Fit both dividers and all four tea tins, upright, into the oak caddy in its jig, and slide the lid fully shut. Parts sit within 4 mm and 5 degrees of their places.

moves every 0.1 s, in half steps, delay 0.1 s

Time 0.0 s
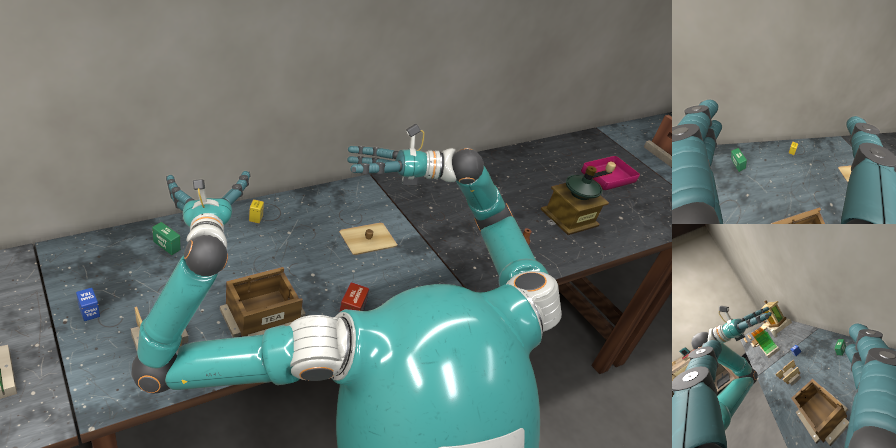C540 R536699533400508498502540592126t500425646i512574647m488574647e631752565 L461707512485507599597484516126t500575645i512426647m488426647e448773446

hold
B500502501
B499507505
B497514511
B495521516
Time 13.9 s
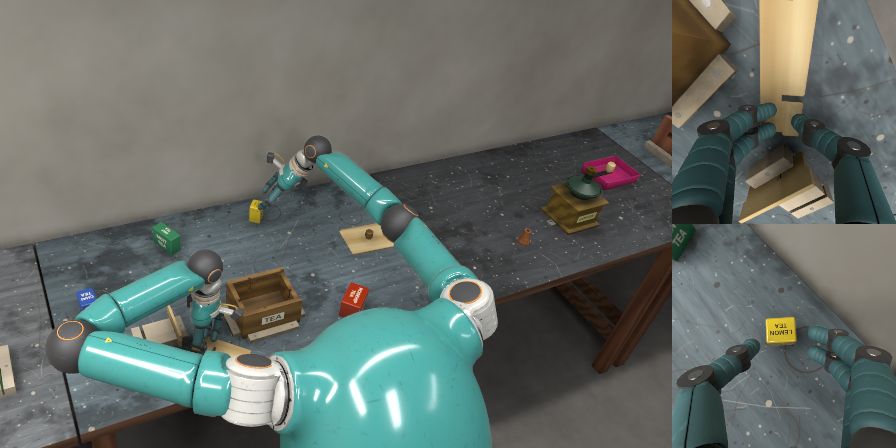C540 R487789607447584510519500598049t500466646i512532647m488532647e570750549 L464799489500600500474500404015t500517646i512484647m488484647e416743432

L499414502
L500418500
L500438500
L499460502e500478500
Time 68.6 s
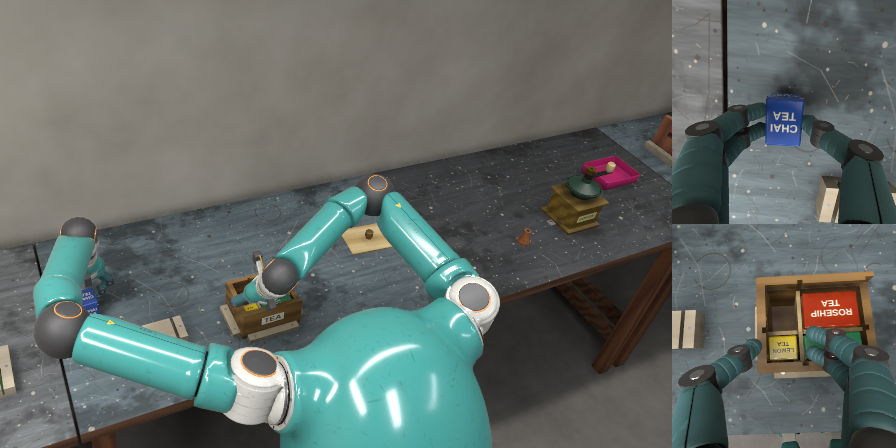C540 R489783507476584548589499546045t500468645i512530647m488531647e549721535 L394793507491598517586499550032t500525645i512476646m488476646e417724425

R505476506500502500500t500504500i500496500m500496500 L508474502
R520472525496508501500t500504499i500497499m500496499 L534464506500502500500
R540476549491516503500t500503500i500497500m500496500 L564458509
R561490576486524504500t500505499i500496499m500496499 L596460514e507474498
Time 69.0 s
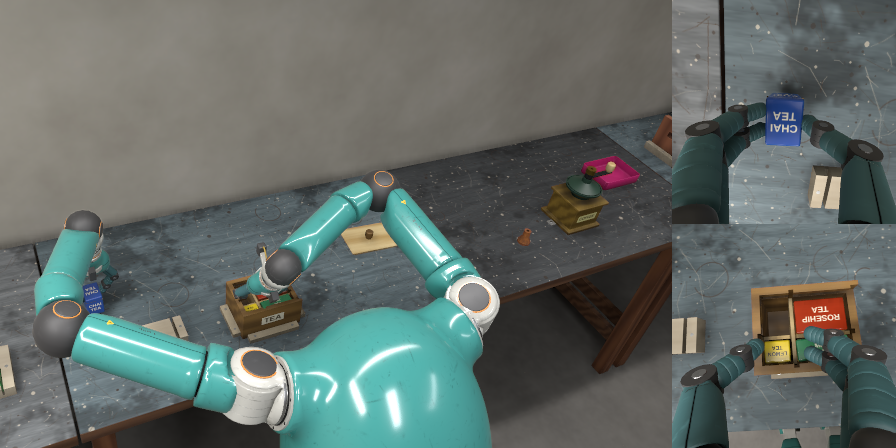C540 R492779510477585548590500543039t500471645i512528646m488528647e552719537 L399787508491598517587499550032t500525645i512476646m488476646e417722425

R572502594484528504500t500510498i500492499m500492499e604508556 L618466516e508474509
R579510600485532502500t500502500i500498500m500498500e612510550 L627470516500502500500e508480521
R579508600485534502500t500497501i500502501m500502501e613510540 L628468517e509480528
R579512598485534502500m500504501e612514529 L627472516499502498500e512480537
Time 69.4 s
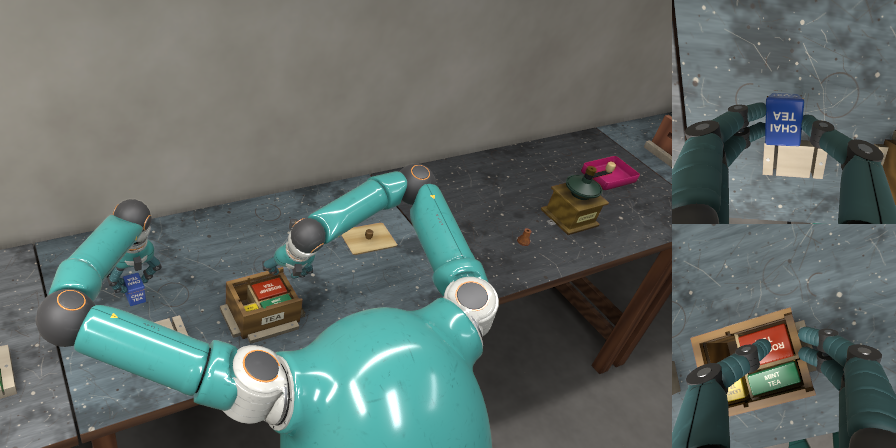C540 R508779530485590542597506522028t500477644i512523646m488523646e573720548 L424779511490598517587500549032t500525645i512476646m488476646e419717426

R579508600487532500500 L627468516499502498500
R579508600487534500500 L628468517
R577510600487534500500 L627472515498502499500
R577510600488534499500 L627470515e533472570
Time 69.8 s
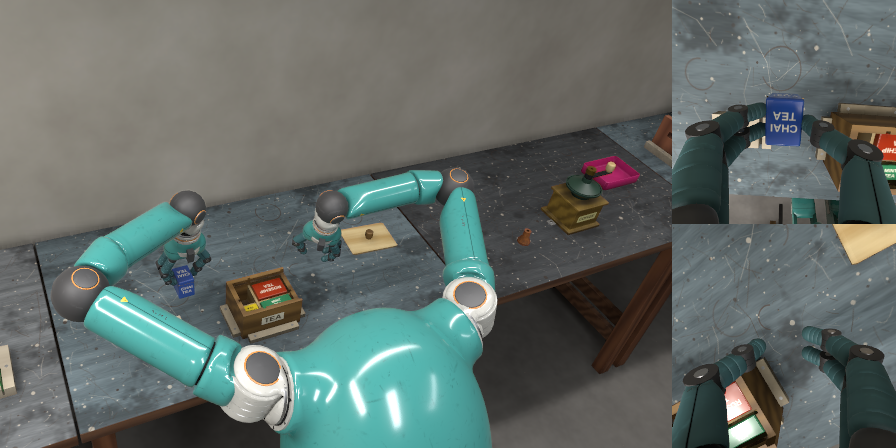C540 R525782551494594535600508496036t500473645i512526647m488526647e597723553 L451773514490598517588501548032t500525645i512476646m488476646e422713436

R579510600490534497500 L623470515e540468570
R579510600492534498500 L611478514500502500500e541474566
R579510598492536498500 L592488513e539482559
R577510598492536498500 L560500507
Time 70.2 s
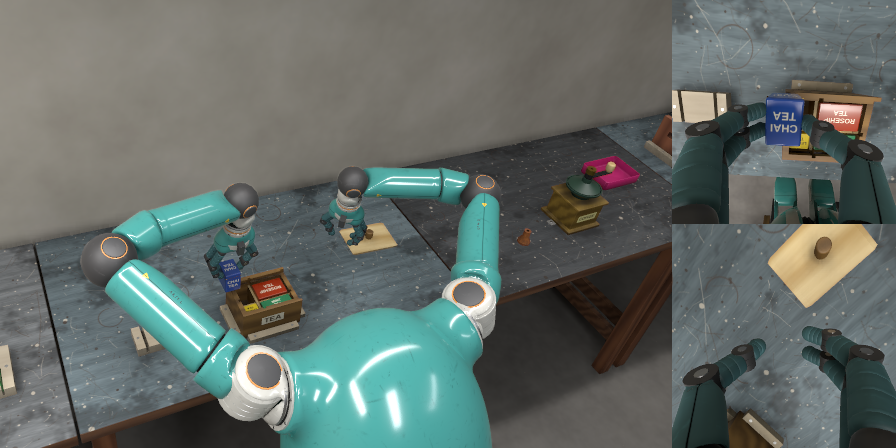C540 R542784573503596528595505470036t500473645i512526647m488526647e613725552 L476768517490598516588501547032t500525645i512476646m488476646e430707451

R574514595493534496500 L530512503
R564526581495532494500 L510514501
R548534562497528495500
R529534538499520498500
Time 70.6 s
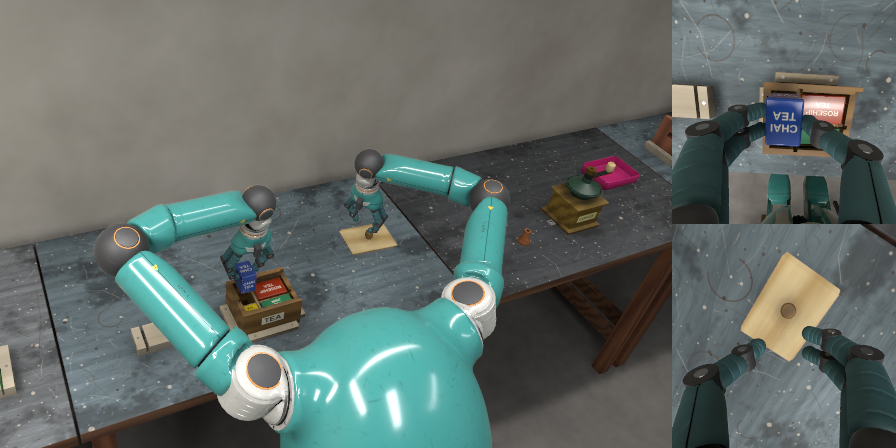C540 R557788592512597521585501447036t500473645i512526647m488526647e619727551 L483769518490598516588501547032t500525645i512476646m488476646e434706457

R512528516499512498500
R503516505
R500506500500502500500
R500500500
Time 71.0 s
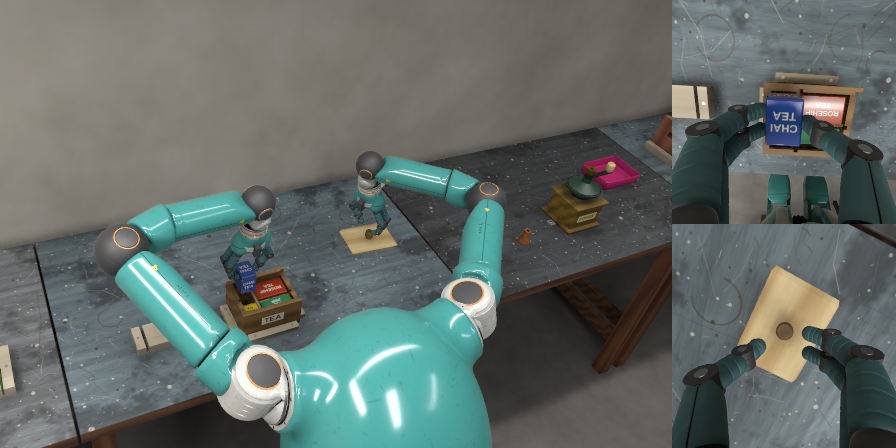C540 R560793595515597519581499441036t500473645i512526647m488526647e618730552 L483769518490598516588501547032t500525645i512476646m488476646e434706457

hold
R500502500 L500502500
R499510502 L500508500
R503520505 L500516500498502499500
R504532507 L501524498
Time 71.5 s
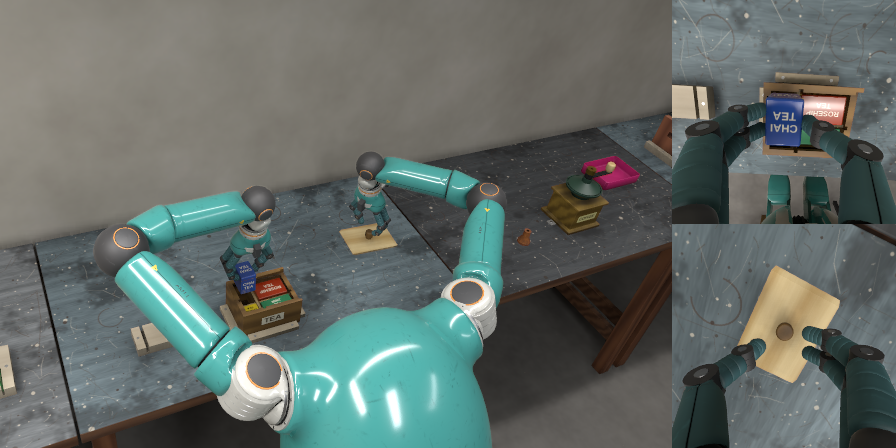C540 R560794595515597519580499440036t500473645i512526647m488526647e618730552 L483770518490598516588501547032t500525645i512476646m488476646e433707458

R506538508t500504500i500495500m500495500 L501532498
R505534506t500505500 L502538501
R503524505t500505500i500494500m500494500e498504501 L502538501t500487496i500510497m500510497
R501514502t500505500i500494500m500494500 L501532498t500496499i500503499m500504499
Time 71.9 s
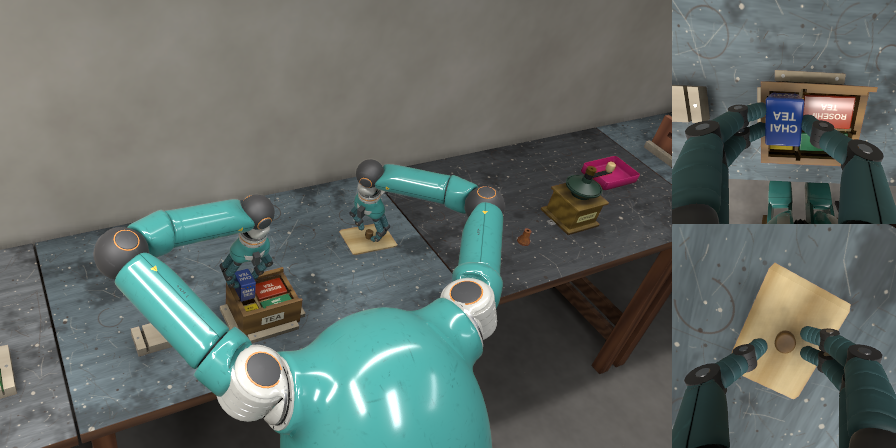C540 R561801597515597519580499440031t500475645i512523647m488523647e618733552 L483777518491598516589501546032t500525645i512476646m488476646e433710459

Rt500505500i500495500m500494500 L501524498t500501500i500499500m500499500
R500502500t500505500i500494500 Lt500502500i500498500m500498500
Rt500505500i500494500m500495500 L499500502t500503500i500497500m500497500
Rt500499500i500494500m500494500 Lt500503500i500496500m500496500
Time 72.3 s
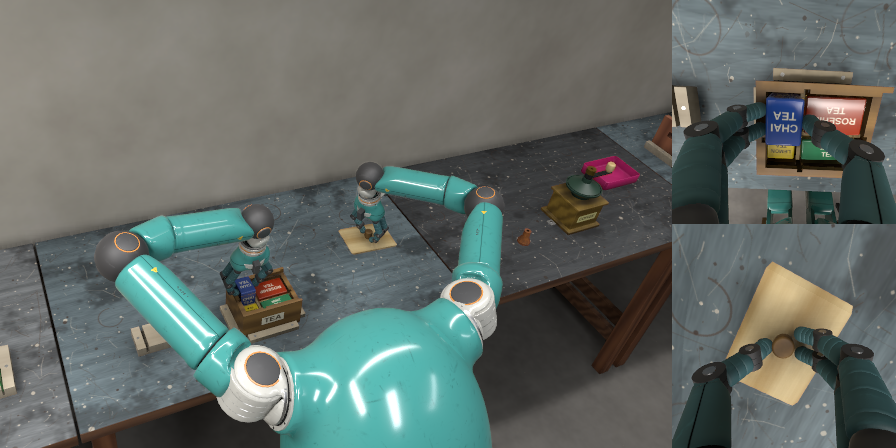C540 R561802597515597519580499440020t500480646i512517647m488518647e618733553 L483782518491598516589501546036t500527645i512474646m488474646e433713460

Rt500499500i500494500 L500496500t500503500
Ri500499500m500494500 L500496500m500497500
Rm500494500 Lt500502500
Rm500494500 Li500499500
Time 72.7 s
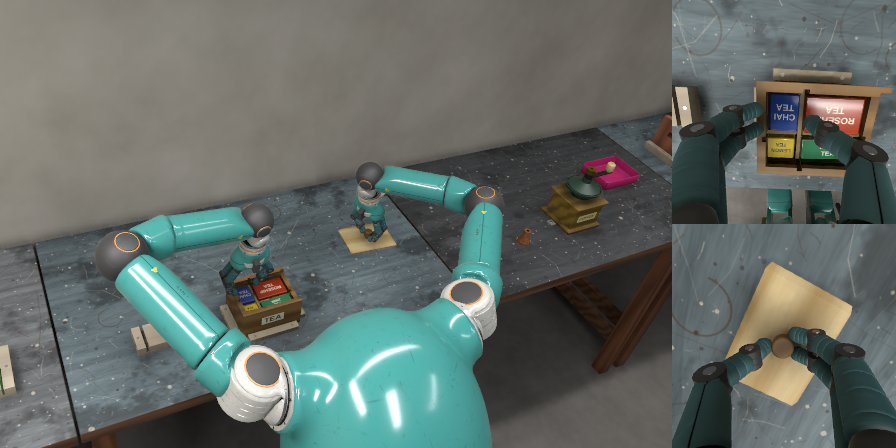C540 R561802597515597519580499440016t500479646i512512647m488513647e618733553 L483781518491598516589501546043t500530645i512471646m488471646e433712460

Rt500508498i500494498m500496498
R499502502t500515495i500489496m500492496 L500498500
R500492500t500520492i500485494m500488494 L499488502
R497478495t500518492 L495476503
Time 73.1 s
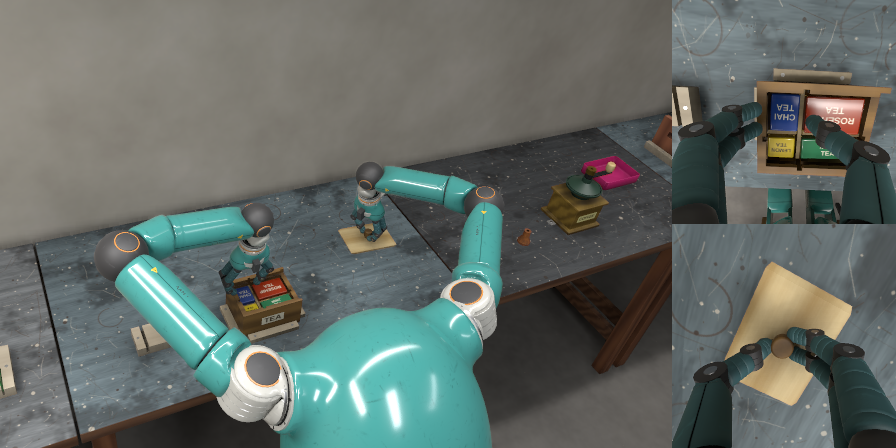C540 R561802597515597518580499440013t500481646i512511647m488512647e617733553 L483781518491598516589501546044t500531645i512470646m488470646e432712460

R488464476502498501500t500512495i500490496m500490496 L474462511
R477458451 L448456522e489486474
R462460424500498500500 L419458534e488488471
R451466404498496499500 L400464541
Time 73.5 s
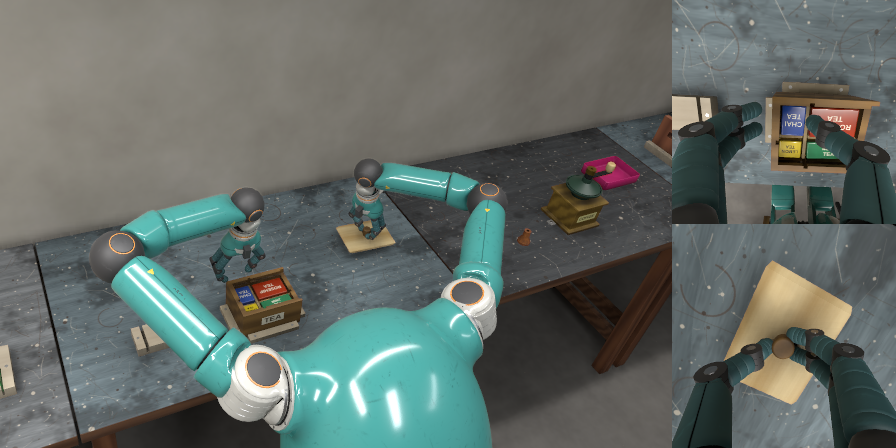C540 R558795590514597520581500441012t500482645i512511646m488512647e618730552 L475773521491598516589501546045t500531645i512470646m488470646e431710456

R448472395498496499500 L403470540
R448472393t500514495i500489496m500489496 L418474532501500502500
R448470393500496500500t500515494i500488495m500487495 L443480523
R448470393t500517493i500486494m500486494e446482505 L466490515
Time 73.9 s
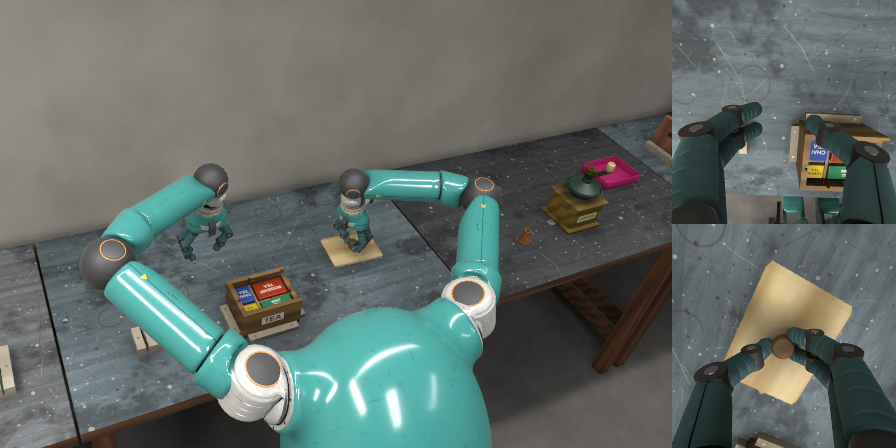C540 R547788567514597520582500443012t500482645i512511647m488512647e614727553 L456766529491598516589501546045t500531645i512470646m488470646e429710452

R446472392498496499500e438482505 L485496508
R447476397498496499500e429484502
R449484412e431490501 L500498500
R453494432498498501500e436496498
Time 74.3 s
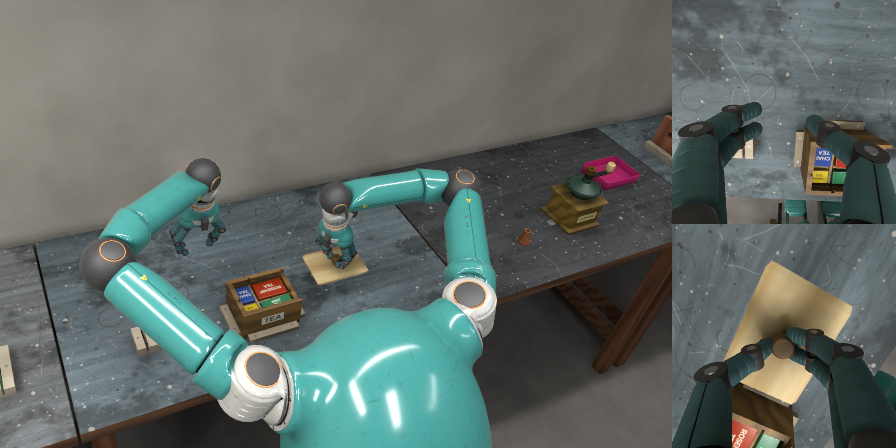C540 R535783545514597521584500446012t500482645i512510646m488511647e601724553 L453765530491598516589501546045t500531645i512470646m488470646e429711452

R465504456e453498497
R475510478498498499500e469506499
R488506492e485506500
Re498506501
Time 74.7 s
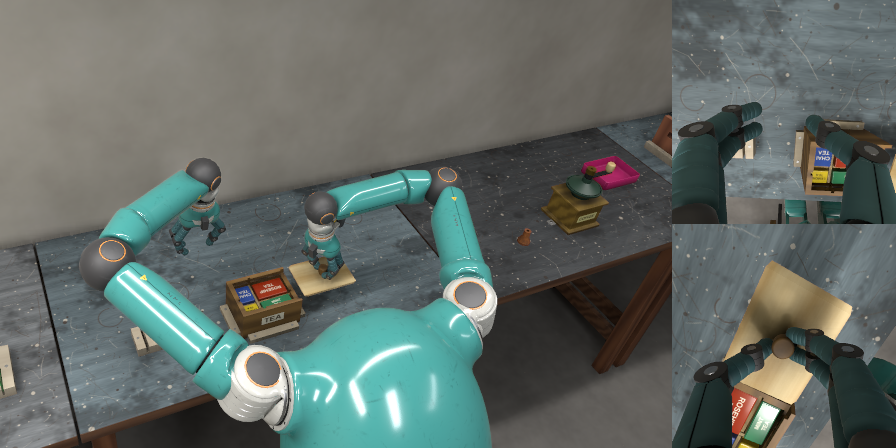C540 R528784536514597520585499447012t500482645i512510646m488511647e590723553 L453765530491598516589501546045t500531645i512470646m488470646e429710452

hold
hold
R495504496
R490508493498500499500
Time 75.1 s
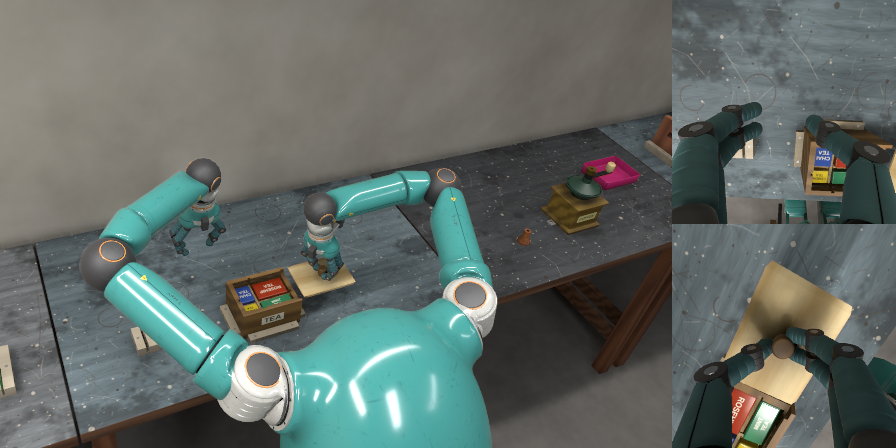C540 R528784536513597520585499447012t500482645i512510646m488511647e589724553 L453765530491598516589501546045t500531645i512470646m488470646e429711452

R481508488
R475506486
R471502485
R471500485
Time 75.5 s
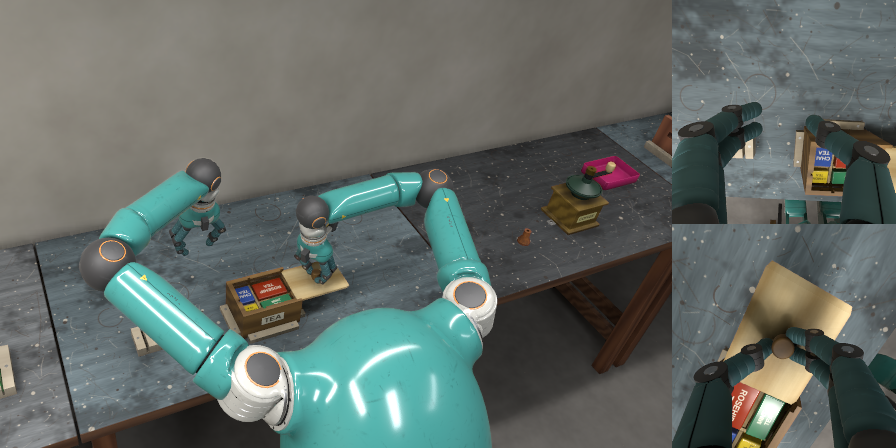C540 R524785534514597519585498447012t500482645i512510646m488511647e585725552 L453765530491598516589501546045t500531645i512470646m488470646e429711452

R475500486
R480500490
R489500495
R497500497
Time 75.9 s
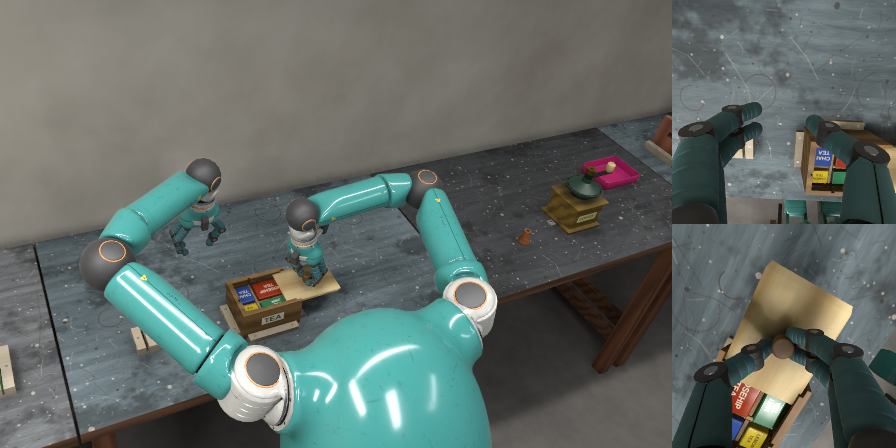C540 R519785531514597519585498447012t500482645i512510646m488511647e579725551 L453765530491598516589501546045t500531645i512470646m488470646e429711452

hold
hold
R489500495
R474500488
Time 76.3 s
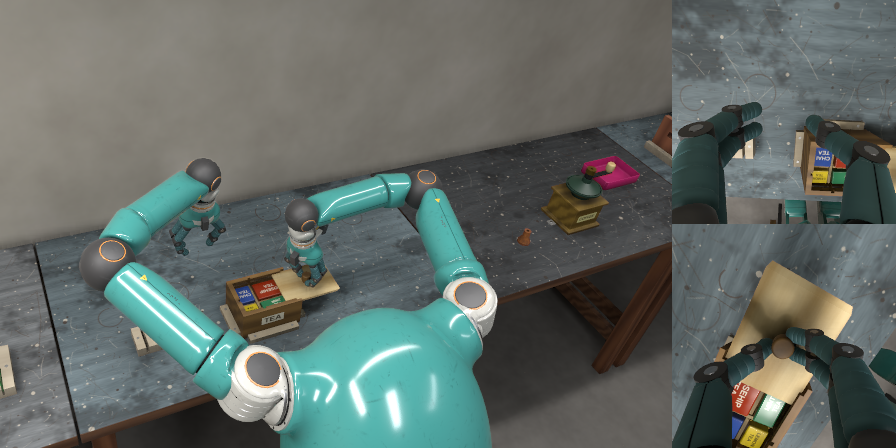C540 R519785531514597519585498447012t500482645i512510646m488511647e578725551 L453765530491598516589501546045t500531645i512470646m488470646e429711452

R456500479
R444500471
R437500465
R439500467499500502500
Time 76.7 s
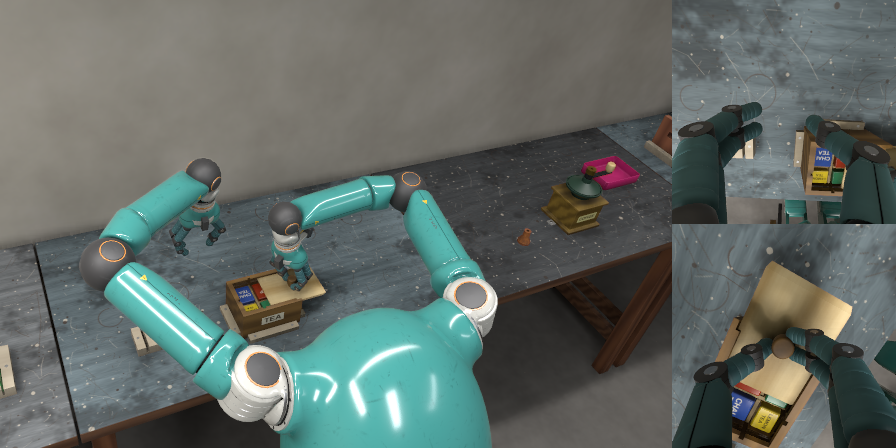C540 R509785526514597519585498447012t500482645i512510646m488511647e569726548 L453765530491598516589501546045t500531645i512470646m488470646e429711452

R450500473
R464498481
R475498486
R480500490
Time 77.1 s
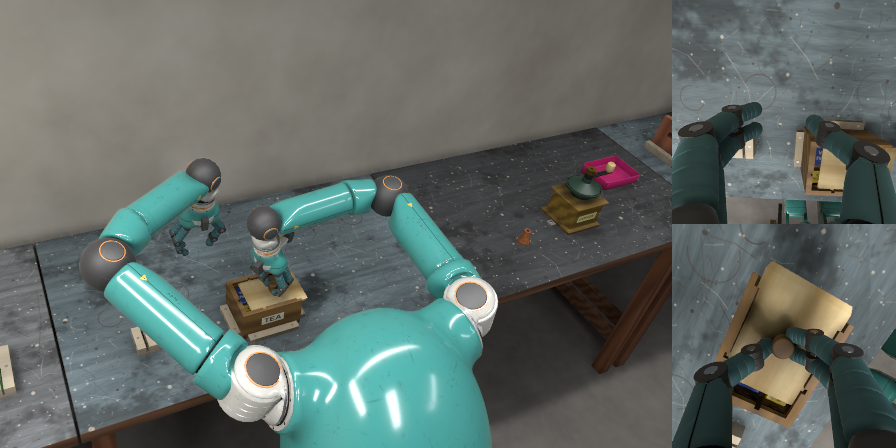C540 R499785521513597519585498447012t500482645i512510646m488511647e558726543 L453765530491598516589501546045t500531645i512470646m488470646e429711452

R482500491t500514495i500489496m500488495
R484500491t500512496i500491497m500490496
hold
Ri500490496
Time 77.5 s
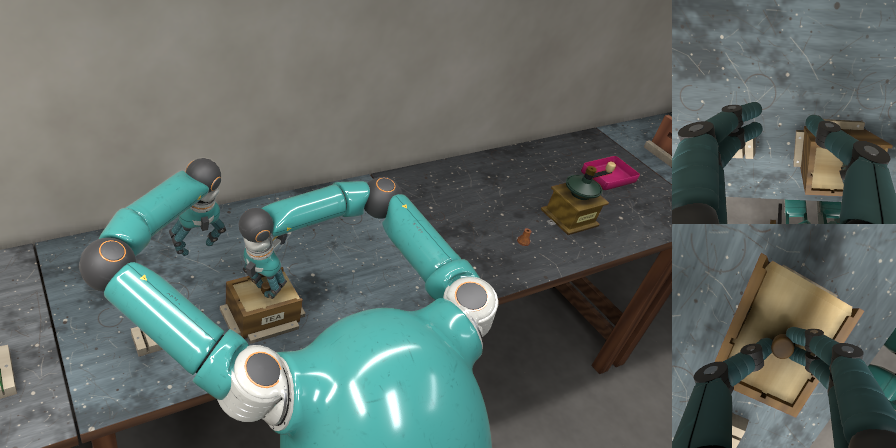C540 R495785519513597519585498447012t500482646i512511647m488511647e555726541 L453765530491598516589501546045t500531645i512470646m488470646e429711452

Rt500514494i500489495m500489495
R498500499t500516494i500488495m500487495
Rt500517493i500487494m500486494
Rt500513495i500490496m500490496
R500498500t500504499i500496499m500496499
R500496500t500499500i500501500m500501500
R498494499t500498500i500502500m500502500
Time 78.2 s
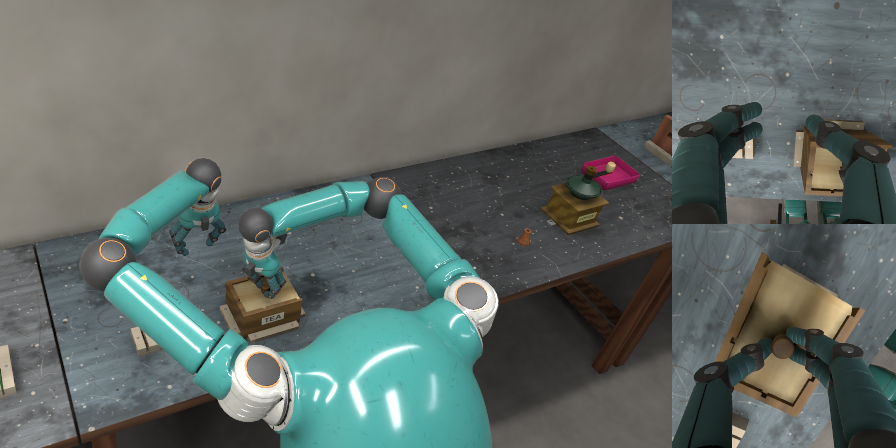C540 R495785519513597519585499447012t500481646i512511647m488512647e554726540 L453765530491598516589501546045t500531645i512470646m488470646e429711452

R499492498t500497500i500503500m500503500
R499486498t500496499i500504499m500504499
R497480495t500491500i500514499m500512500e496478493
R496464493t500493500e497460489
